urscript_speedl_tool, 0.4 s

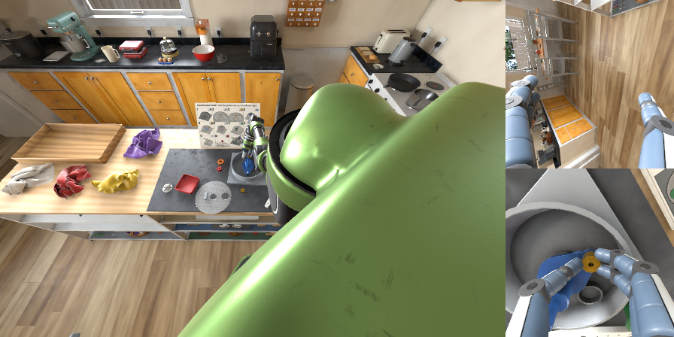R -25 851 669, 0 100 0, 60 0 80, 15, tips 0 -17 145, 12 15 146, -12 16 146. L -544 655 -180, -82 57 9, 57 82 -6, 126, tips 0 75 145, 12 -74 147, -12 -74 147. Base. Head -54 56. Camera 922, 0 83 56, 100 0 0

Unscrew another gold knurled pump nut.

speedl(in_tool([0.001, 0.001, 0.001, 0.00, 0.00, 0.60]), a=5) # right
rq_move(222) # right
set_thumb([0.000, -0.024, 0.007]) # right
set_index([0.000, 0.015, 0.003]) # right
set_middle([0.000, 0.016, 0.005]) # right
speedl(in_tool([0.000, 0.000, 0.000, 0.00, 0.00, 0.00]), a=5) # left
rq_move(0) # left
set_thumb([0.000, 0.000, 0.000]) # left
set_index([0.000, 0.000, 0.000]) # left
set_middle([0.000, 0.000, 0.000]) # left
set_base([0.000, 0.000, 0.000])
set_head([0.00, 0.00])
